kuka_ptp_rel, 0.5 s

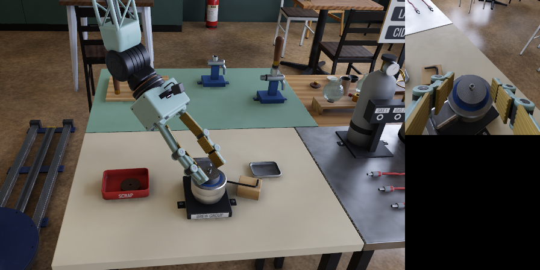R joints 13 50 120 -148 40 -7, 861 -318 890, 58 -49 -65, -65 -76 0, 72. Torso joints 157. Base. Camera 726 -1061 1484, 13 82 -55, 99 -12 5

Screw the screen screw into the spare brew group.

PTP_REL {A1 -1.13, A2 -2.82, A3 -5.20, A4 22.59, A5 -10.78, A6 -22.19}
GRIP(19.4)
